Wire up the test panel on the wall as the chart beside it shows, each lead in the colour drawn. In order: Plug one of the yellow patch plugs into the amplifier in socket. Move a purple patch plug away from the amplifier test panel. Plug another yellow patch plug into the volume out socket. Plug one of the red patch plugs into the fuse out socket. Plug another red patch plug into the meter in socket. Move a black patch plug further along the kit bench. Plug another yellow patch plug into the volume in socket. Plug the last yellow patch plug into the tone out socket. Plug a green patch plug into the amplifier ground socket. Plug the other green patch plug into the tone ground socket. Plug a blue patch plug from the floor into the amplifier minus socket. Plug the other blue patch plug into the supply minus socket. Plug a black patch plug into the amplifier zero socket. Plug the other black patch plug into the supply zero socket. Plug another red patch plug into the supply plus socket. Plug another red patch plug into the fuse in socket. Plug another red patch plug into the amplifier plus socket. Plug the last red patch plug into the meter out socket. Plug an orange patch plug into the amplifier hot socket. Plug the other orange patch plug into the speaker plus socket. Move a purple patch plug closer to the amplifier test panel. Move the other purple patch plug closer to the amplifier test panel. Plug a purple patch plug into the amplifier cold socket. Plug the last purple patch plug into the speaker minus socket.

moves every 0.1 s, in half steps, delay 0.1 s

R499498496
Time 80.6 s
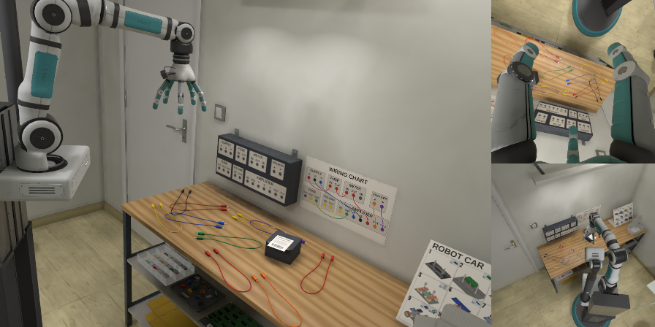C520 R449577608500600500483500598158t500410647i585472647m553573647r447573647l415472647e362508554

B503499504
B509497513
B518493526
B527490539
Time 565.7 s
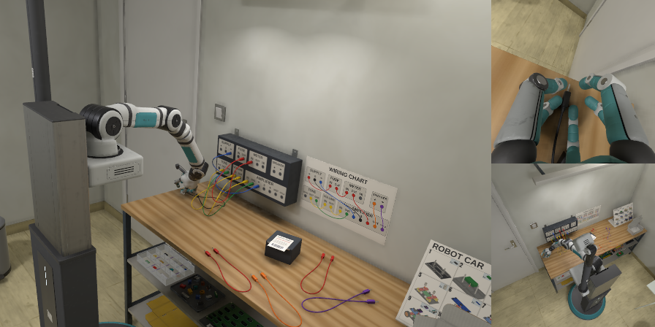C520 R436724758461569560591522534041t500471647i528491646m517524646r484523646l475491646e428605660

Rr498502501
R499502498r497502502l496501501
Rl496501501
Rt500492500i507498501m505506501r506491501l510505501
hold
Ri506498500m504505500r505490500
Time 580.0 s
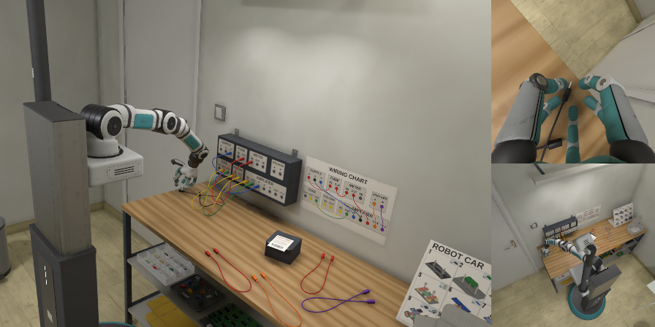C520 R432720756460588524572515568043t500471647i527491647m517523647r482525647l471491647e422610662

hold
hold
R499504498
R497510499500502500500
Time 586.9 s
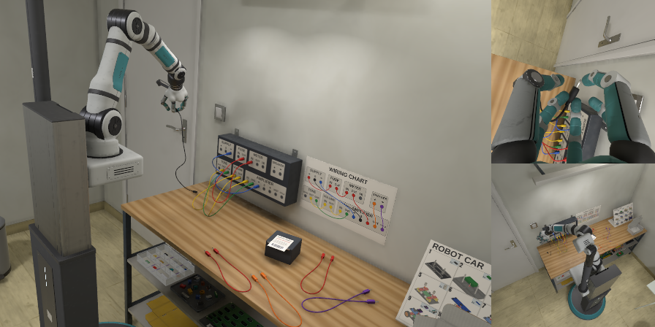C520 R425605736495580560598494517041t500463647i535489647m522530647r498513647l489491647e395509610

R503410445518518497500
R511422432515520501500
R520436422512522504500
R528454415505520509500
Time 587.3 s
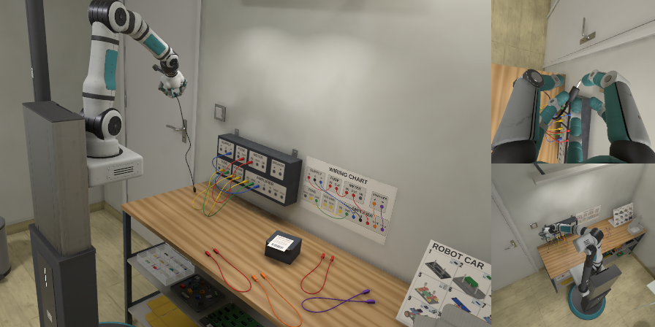C520 R426586724505572570600493501041t500463647i535489647m522530647r498513647l489491647e387505588

R537470411496520517500
R544488408488520524500
R549504409480518527500
R551520414480522527500
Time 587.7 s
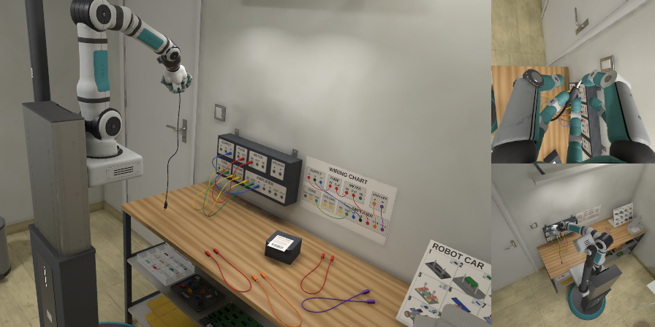C520 R435581704505575566599506485042t500463647i535489647m522530647r498513647l489491647e382505578

R554536422483526523500
R553554431489530517500
R550568440493534509500
R547576450497536499500
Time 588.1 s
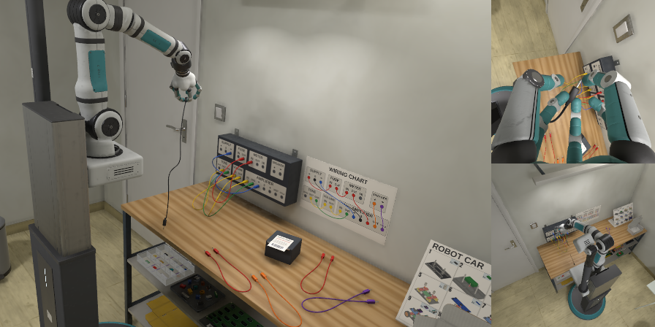C520 R446591688506582557591519464042t500463647i535489647m522530647r498513647l489491647e381505579

R543582456502538493500
R541584461503536490500
R542586463500534489500
R543588467498530494500
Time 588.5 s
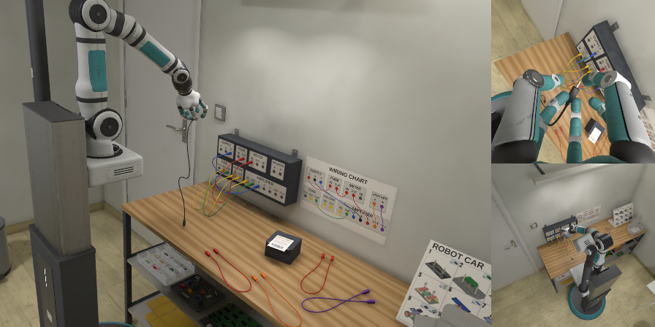C520 R456609679525581554579516440042t500463647i535489647m522530647r498513647l489491647e383505582

R542588469496528500500
R542592469493528503500
R542592469493526505500
R542592469494524507500
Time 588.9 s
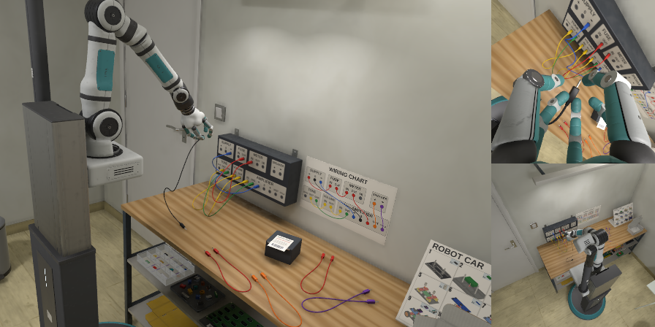C520 R466629672535583544564513424042t500463647i535489647m522530647r498513647l489491647e395506594

R540594470494524507500
R538594471494524507500
R537594469492524507500
R538594471494524507500
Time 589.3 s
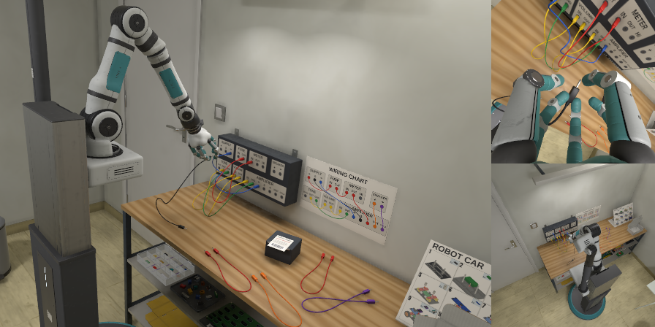C520 R475650666537587533548512413042t500463647i535489647m522530647r498513647l489491647e412513608

R538594471495522508500
R537594473497522508500
R539592474498522505500
R542592476499522503500
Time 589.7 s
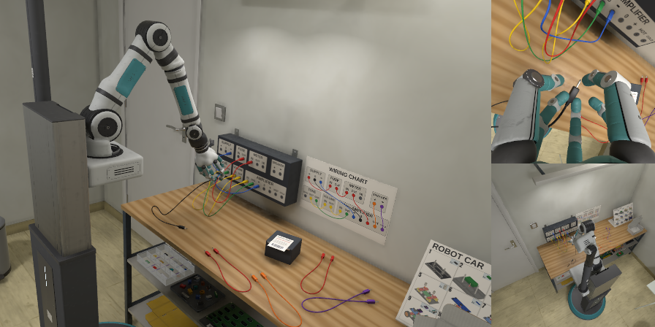C520 R483672660536590523531511406042t500463647i535489647m522530647r498513647l489491647e429525619

R544590475498522501500
R545590477500522500500
R547588478501522497500
R548588480503522497500
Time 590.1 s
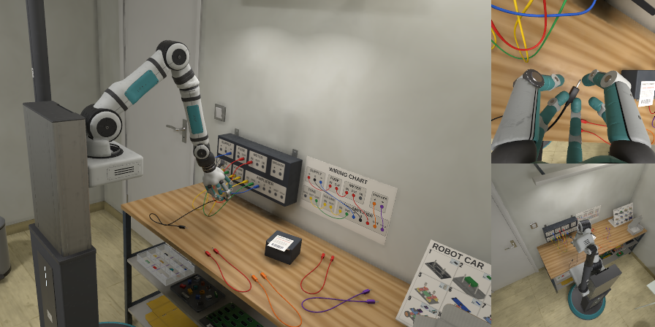C520 R494693655539591516514511402042t500463647i535489647m522530647r498513647l489491647e444542626

R548586480503522497500
R546584480502520495500
R540578483504516494500
R531566486504512494500
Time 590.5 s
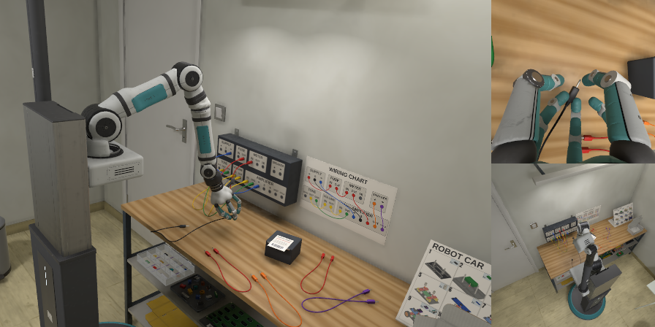C520 R505713651543590511499513401042t500463647i535489647m522530647r498513647l489491647e454561628

R520554490503508497500
R509540495501504497500
R501528497
R499518498
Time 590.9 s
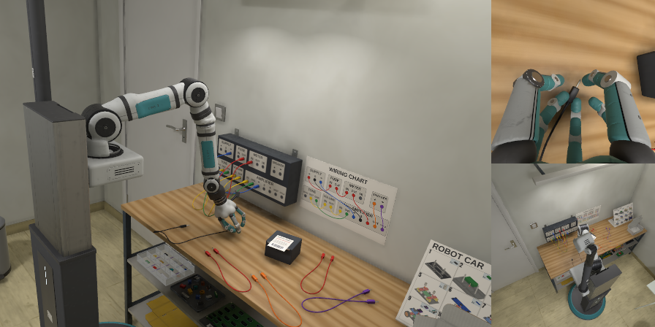C520 R509724650546588510494514401042t500463647i535489647m522530647r498513647l489491647e457571629

R500510500
R499504498
R499500498
hold
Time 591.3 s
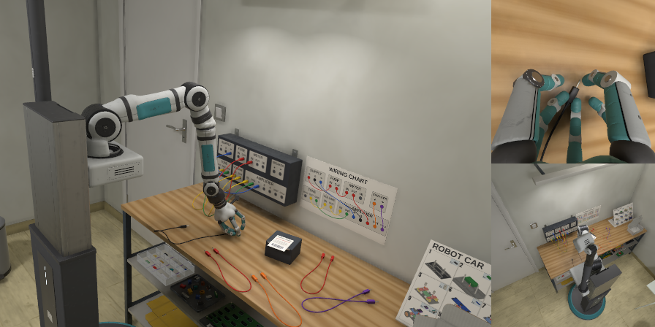C520 R509726650546588510494514401042t500463647i535489647m522530647r498513647l489491647e458573629

hold
hold
hold
hold
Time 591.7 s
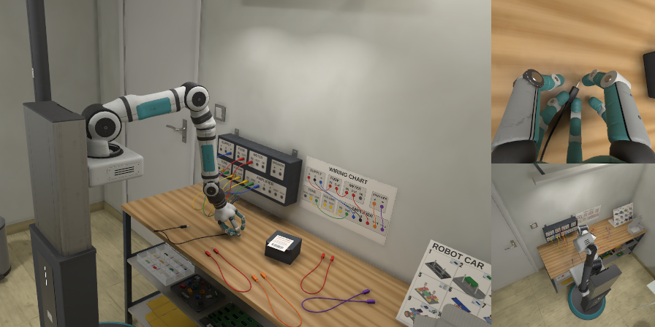C520 R509726650546588510494514401042t500463647i535489647m522530647r498513647l489491647e458573629

R498498501
hold
hold
hold
